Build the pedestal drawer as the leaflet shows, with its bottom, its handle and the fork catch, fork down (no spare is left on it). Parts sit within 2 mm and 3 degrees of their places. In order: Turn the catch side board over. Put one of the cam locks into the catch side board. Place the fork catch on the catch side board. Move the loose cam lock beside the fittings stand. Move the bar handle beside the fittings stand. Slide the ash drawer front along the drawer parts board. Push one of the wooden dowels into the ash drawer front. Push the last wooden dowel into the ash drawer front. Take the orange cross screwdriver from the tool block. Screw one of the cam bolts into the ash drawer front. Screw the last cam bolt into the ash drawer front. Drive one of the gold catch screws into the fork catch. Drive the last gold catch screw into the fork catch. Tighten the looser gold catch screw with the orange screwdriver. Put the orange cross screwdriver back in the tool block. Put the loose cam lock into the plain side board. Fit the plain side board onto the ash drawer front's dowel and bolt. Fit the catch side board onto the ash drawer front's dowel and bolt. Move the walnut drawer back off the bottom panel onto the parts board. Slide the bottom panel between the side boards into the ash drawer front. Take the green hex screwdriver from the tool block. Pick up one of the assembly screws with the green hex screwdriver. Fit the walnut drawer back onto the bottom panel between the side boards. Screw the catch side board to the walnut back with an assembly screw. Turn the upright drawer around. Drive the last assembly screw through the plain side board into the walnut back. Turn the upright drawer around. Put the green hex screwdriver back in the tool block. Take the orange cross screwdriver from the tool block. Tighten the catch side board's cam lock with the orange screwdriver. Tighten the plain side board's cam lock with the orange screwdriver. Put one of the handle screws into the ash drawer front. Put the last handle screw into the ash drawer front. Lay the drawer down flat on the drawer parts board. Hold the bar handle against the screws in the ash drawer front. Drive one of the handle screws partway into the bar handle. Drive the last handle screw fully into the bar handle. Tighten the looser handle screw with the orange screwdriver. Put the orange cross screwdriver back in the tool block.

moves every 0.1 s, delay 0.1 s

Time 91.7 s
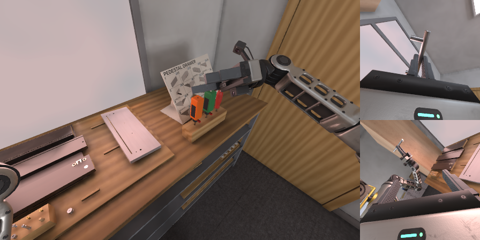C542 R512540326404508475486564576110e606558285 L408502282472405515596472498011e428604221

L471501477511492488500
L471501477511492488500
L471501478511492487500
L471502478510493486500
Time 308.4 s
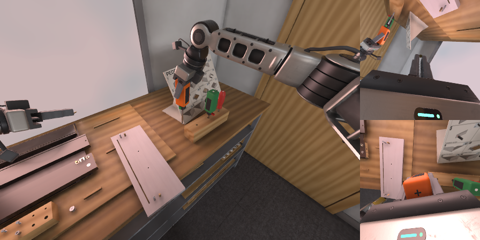C542 R502569365471593521557500582042e573529308 L417566334557540572418530548006e372533223

L491504510492514508500
L492509508491513509500
L495514504490512510500
L497519500490510511500
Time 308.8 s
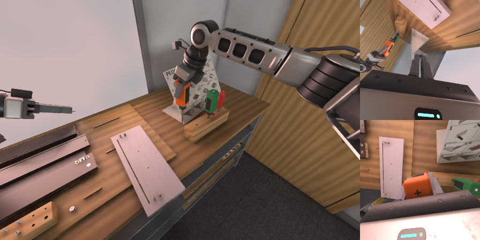C542 R502569365471593521557500582042e573529308 L413568338564556553426527562006e373538235

L498523497489509512500
L499524496489509512500
L499524496489509512500
L499523497489508512500
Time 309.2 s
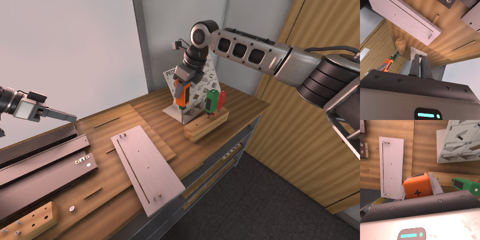C542 R502569365471593521557500582042e573529308 L412579337558576531431525568006e376540248

L498523497489506513500
L497522497489504514500
L497521497489503514500
L497520497489503514500
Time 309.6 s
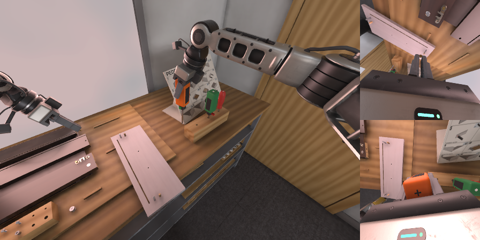C542 R502569365471593521557500582042e573529308 L411588336545588515432523569006e379540255

L497520497489503515500
L497520497489502515500
L496520497490502515500
L496519497490501515500
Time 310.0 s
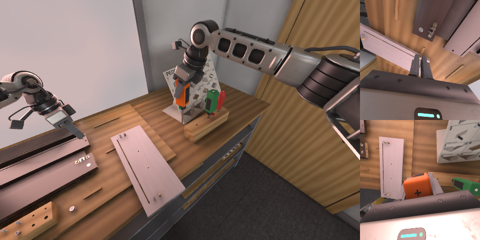C542 R502569365471593521557500582042e573529308 L410597334524597497430519568006e383541264

L496518497490499515500
L496517497491497515500
L496516497491497516500
L497516498491497516500
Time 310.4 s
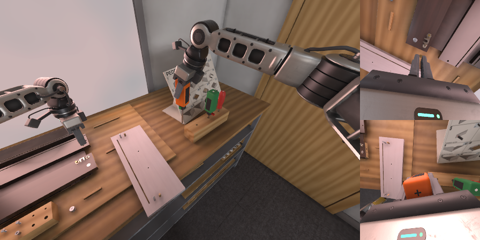C542 R502569365471593521557500582042e573529308 L408606333499598481424511564006e391542274

L497516498491497516500
L497516498492497514500
L497516498493498512500
L498516498495499509500
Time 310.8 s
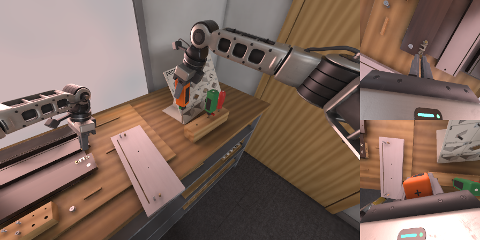C542 R502569365471593521557500582042e573529308 L406612332481593470420503560006e398544280

L499517499498499505500
L499515500
L500510500500500500500
L500506499
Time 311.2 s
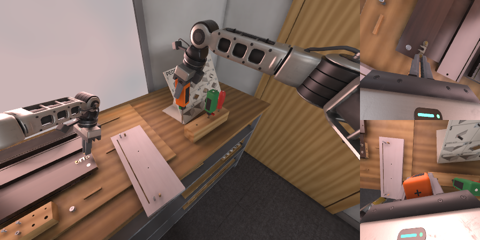C542 R502569365471593521557500582042e573529308 L406619332475591466419500559006e404548283

hold
L500500500
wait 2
L500500500
L500501501
